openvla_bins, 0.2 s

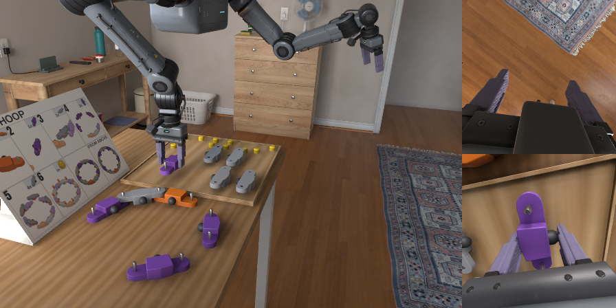R -186 22 1201, -2 92 40, -96 -13 25, 56. L 584 -367 1575, 29 80 53, 18 50 -85, 94. Base. Camera 561, 2 -92 -40

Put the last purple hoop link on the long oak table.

124 121 112 127 145 135 125 128 128 128 128 128 128 255 128 128 128
